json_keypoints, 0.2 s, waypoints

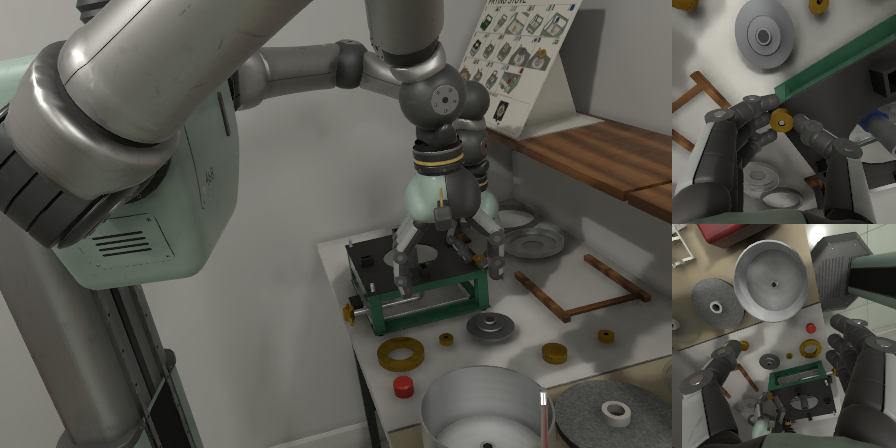R 409 -31 1093, 0 0 -100, -100 5 0, 99, tips 0 -59 145, 23 58 147, 0 58 147, -23 58 147. L 507 320 925, 0 0 -100, -91 41 0, 22, tips 0 18 144, 23 -14 145, 0 -22 147, -23 -14 145. Base. Camera 338 -659 1448, -9 92 -38, 99 3 -17
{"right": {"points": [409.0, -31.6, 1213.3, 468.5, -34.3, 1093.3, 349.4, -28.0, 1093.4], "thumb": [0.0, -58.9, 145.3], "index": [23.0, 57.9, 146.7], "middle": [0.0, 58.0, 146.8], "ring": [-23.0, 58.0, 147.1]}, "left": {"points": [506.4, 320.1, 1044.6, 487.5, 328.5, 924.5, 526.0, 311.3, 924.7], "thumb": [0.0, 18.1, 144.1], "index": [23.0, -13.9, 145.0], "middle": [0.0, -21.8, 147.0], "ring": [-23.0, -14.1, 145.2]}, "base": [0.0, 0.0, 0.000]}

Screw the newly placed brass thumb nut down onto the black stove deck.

{"right": {"points": [409.5, -32.4, 1213.2, 469.0, -35.1, 1093.1, 349.5, -28.7, 1093.3], "thumb": [0.0, -59.0, 145.2], "index": [23.0, 57.6, 146.6], "middle": [0.0, 57.5, 146.7], "ring": [-23.0, 57.6, 147.0]}, "left": {"points": [508.6, 321.4, 1044.5, 500.2, 331.7, 924.4, 517.3, 310.2, 924.5], "thumb": [0.0, 8.5, 140.8], "index": [23.0, -11.1, 144.3], "middle": [0.0, -12.5, 144.8], "ring": [-23.0, -11.4, 144.6]}, "base": [0.4, -0.6, 0.000]}
